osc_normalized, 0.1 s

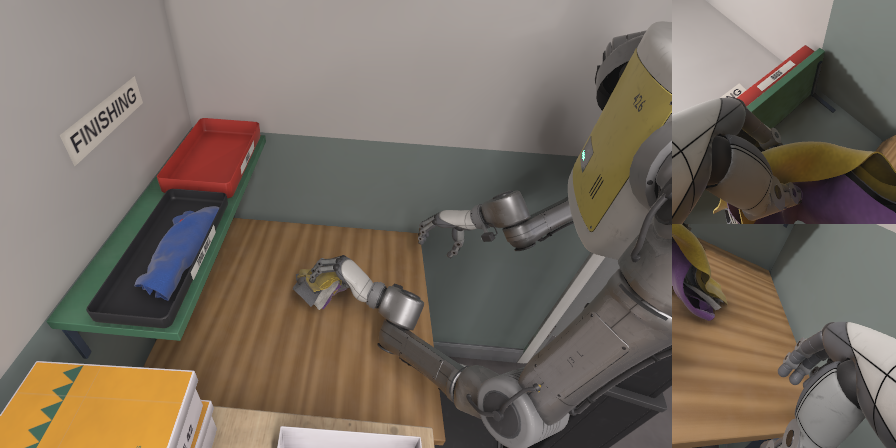R 320 -190 123, 14 4 -99, 96 -27 12, 69, tips 12 8 134, 25 94 135, 7 94 136, -11 94 132. L 589 38 126, 84 2 -54, -53 25 -81, 7, tips 16 -37 135, 25 -60 136, 7 -59 135, -11 -55 132. Base. Camera 363 647 885, 22 -71 -66, -94 -33 4

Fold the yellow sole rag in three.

[0.000, 0.000, 0.000, 0.000, 0.000, 0.000, -0.35, 0.000, 0.000, 0.000, 0.000, 0.000, 0.000, 0.000, 0.000, 0.000, 0.000, 0.000, 0.000, 0.005, -0.017, 0.026, 0.046, 0.000, -0.012, 1.00, 0.000, 0.000, 0.000, 0.000, 0.000, 0.000, 0.000, 0.000, 0.000, 0.000, 0.000, 0.000, 0.000, 0.000, 0.000]
